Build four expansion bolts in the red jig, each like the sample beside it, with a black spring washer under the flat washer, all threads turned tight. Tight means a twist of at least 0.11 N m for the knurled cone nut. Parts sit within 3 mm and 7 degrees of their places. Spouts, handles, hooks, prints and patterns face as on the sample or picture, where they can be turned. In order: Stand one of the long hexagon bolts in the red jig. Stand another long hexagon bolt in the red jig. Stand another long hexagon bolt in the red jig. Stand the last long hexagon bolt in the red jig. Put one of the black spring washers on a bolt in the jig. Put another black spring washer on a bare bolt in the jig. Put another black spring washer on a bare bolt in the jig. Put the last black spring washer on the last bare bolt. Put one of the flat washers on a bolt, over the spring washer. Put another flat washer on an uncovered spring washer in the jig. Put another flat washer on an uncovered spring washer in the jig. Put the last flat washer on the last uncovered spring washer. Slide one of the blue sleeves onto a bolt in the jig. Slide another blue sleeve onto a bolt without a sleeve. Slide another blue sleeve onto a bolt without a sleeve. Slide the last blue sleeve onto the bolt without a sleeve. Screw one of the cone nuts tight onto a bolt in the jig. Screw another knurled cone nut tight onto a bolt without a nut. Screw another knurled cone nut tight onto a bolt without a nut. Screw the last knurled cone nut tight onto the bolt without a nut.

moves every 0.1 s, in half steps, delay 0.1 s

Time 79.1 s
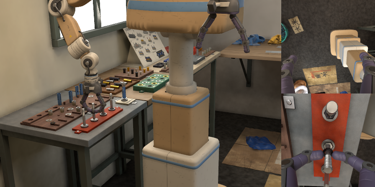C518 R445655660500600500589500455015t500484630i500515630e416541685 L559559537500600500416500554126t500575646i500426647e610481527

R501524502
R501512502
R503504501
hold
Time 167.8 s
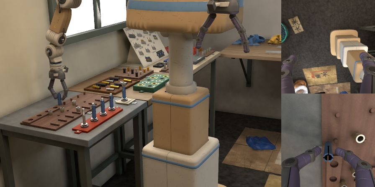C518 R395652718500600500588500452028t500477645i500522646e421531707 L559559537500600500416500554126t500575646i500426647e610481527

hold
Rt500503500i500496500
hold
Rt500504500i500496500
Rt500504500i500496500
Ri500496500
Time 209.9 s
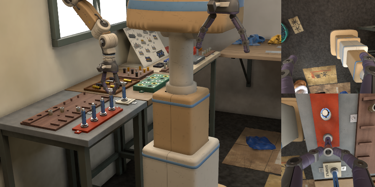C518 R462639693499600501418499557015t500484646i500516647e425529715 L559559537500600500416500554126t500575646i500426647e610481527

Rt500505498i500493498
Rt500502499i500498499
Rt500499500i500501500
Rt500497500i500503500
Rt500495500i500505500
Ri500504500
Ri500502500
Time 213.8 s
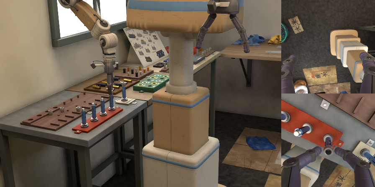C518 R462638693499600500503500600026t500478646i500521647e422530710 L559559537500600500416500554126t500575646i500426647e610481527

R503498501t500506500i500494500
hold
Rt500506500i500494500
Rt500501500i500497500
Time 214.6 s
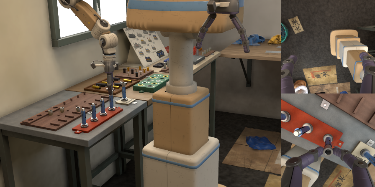C518 R462639693499600500504500600016t500484646i500516647e422530710 L559559537500600500416500554126t500575646i500426647e610481527

R503498501498584501500
R501496502498602501500
R501496502498606501500t500506498
R503498501498606501500
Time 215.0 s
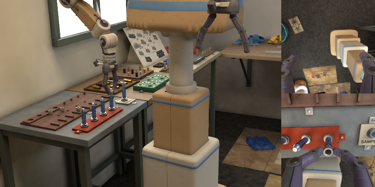C518 R462638693498600500561501580015t500484646i500516647e423530711 L559559537500600500416500554126t500575646i500426647e610481527

R503498501498604501500
R503498501498606501500
R503498501498606501500
R503498501498606501500
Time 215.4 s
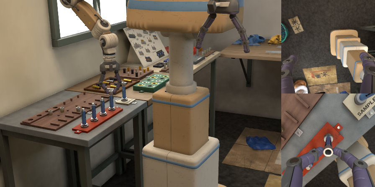C518 R462639693498600500599502513015t500484646i500516647e423530712 L559559537500600500416500554126t500575646i500426647e610481527

R501498502497606499500e496498497
R501498502497606499500
R501498502498606501500
R503498501498606501500
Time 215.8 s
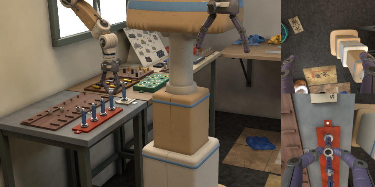C518 R462639693499600500578501437015t500484646i500516647e423530712 L559559537500600500416500554126t500575646i500426647e610481527

R503498501498604501500
R503498501498606501500
R503496501498598501500
R503496501500560500500
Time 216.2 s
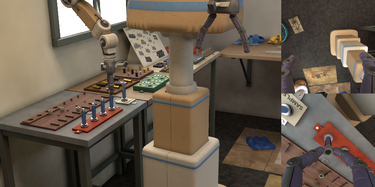C518 R462639693498600500511501401015t500484646i500516647e424530713 L559559537500600500416500554126t500575646i500426647e610481527

R501498502500522500500
hold
hold
Rt500508497i500488496
R503498501500504500500t500515493i500478490
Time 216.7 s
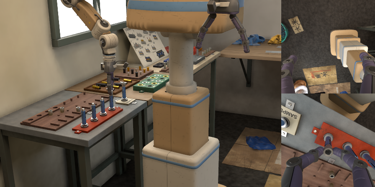C518 R462639693498600501493501400015t500484646i500516647e424529713 L559559537500600500416500554126t500575646i500426647e610481527

R503498501500532500500t500523488i500467482
R503496501498560501500t500523488i500466481
R501496502498572501500
R503496501498572501500
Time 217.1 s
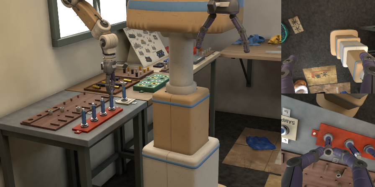C518 R462639693498600501470500405013t500485645i500515646e424530714 L559559537500600500416500554126t500575646i500426647e610481527

R503496501498574501500
R503496501498576501500
R501496502498574501500
R502496499498574501500
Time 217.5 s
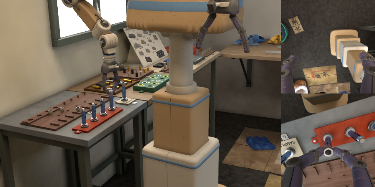C518 R462639693498600501424499435013t500485645i500515646e425529714 L559559537500600500416500554126t500575646i500426647e610481527

R503496501498576501500
R503496501499570498500e496496497
R503496501499542498500
hold
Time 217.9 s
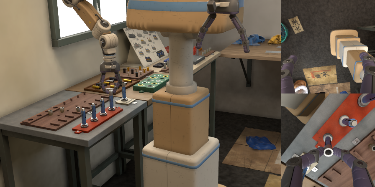C518 R462639693499600501401499484013t500485645i500515646e425529715 L559559537500600500416500554126t500575646i500426647e610481527

hold
R501496502
hold
R501496502501512502500
R503496501501532502500
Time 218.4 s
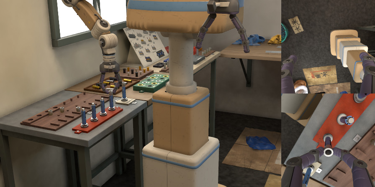C518 R462639693499600500401499490013t500485645i500515646e425529715 L559559537500600500416500554126t500575646i500426647e610481527

R503496501498536501500
R503496501498520501500
hold
hold
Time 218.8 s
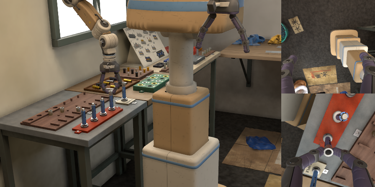C518 R462639693498600500400498509013t500485645i500515646e425529715 L559559537500600500416500554126t500575646i500426647e610481527

R503498501500488500500
R503498501500476500500
R501498502500470500500
R501498502500472500500
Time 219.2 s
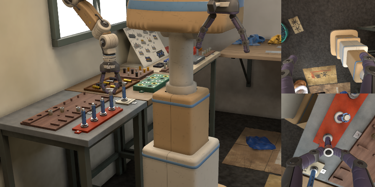C518 R462639693498600500400498500013t500485645i500515646e425529715 L559559537500600500416500554126t500575646i500426647e610481527

R503498501500482500500
hold
hold
hold
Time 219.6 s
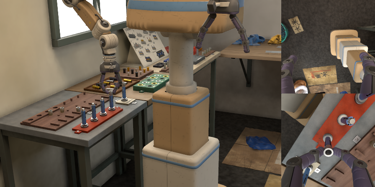C518 R462639693498600500401498486013t500485645i500515646e425529715 L559559537500600500416500554126t500575646i500426647e610481527

Rt500511495i500482492
Rt500499500i500499500
Rt500498500i500502500
Rt500497500i500504500
Rt500494500i500507500
Rt500493500
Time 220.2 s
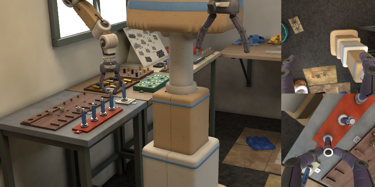C518 R462639693498600500401498487020t500482645i500518647e425529715 L559559537500600500416500554126t500575646i500426647e610481527

Rt500496500i500504500
hold
R501490502
R501476502
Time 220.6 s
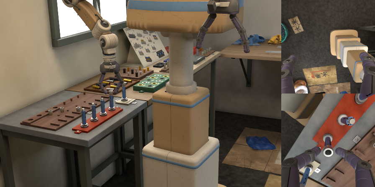C518 R462639693498600500401498487030t500477646i500523647e425529715 L559559537500600500416500554126t500575646i500426647e610481527

R500464500500494500500
R500460500500484500500
R494466501500474500500
R488478502500468500500
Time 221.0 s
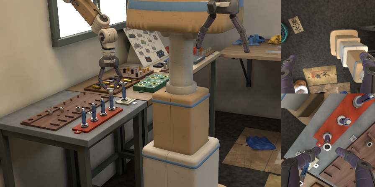C518 R462632693498600500402499478030t500477646i500523647e423524715 L559559537500600500416500554126t500575646i500426647e610481527

R485490501500464500500
R484498499500462500500
R484502499500464500500
R482506500500462500500
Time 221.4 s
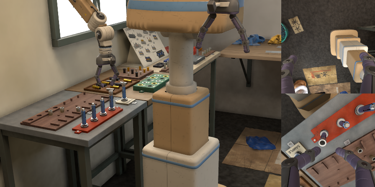C518 R458630693499600500412499453030t500477646i500523647e421520714 L559559537500600500416500554126t500575646i500426647e610481527

R484508499500462500500
R484508499500462500500
R484506499500464500500
R485506501500464500500
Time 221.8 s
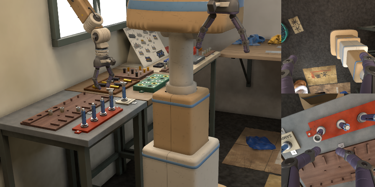C518 R454632693499600499429499430030t500477646i500523647e420519713 L559559537500600500416500554126t500575646i500426647e610481527

R483508502500462500500
R482508500500462500500
R484506499500462500500
R484506499500462500500
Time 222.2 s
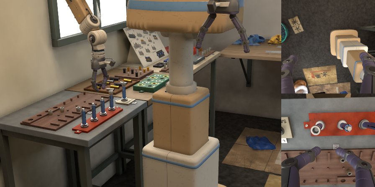C518 R450634693499600499451499413030t500477646i500523647e420519712 L559559537500600500416500554126t500575646i500426647e610481527

R484506499500464500500
R485508501500464500500
R485508501500462500500
R484506499501462502500
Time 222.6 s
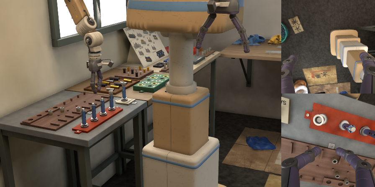C518 R446637693500600499478499402030t500477646i500523647e419518712 L559559537500600500416500554126t500575646i500426647e610481527

R484506499501464502500
R484508499500464500500
R484508499500464500500
R485506501502462499500
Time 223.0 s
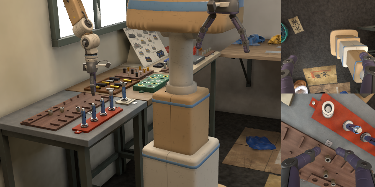C518 R442639692500600499507499400030t500477646i500523647e419519711 L559559537500600500416500554126t500575646i500426647e610481527

R486506499500464500500
R484506499500464500500
R485506501500462500500
R485506501500462500500
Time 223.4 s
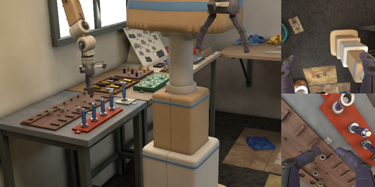C518 R438641692500600499535499406030t500477646i500523647e419519711 L559559537500600500416500554126t500575646i500426647e610481527

R484508499501464502500
R484508499501464502500
R486506499500462500500
R484506499500462500500
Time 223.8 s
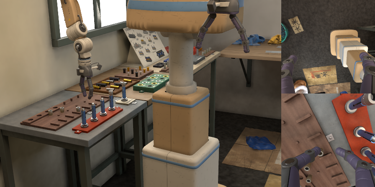C518 R434643692500600500560500420030t500477646i500523647e419520710 L559559537500600500416500554126t500575646i500426647e610481527

R484506499500464500500
R484508499500464500500
R485508501500464500500
R485506501501462502500
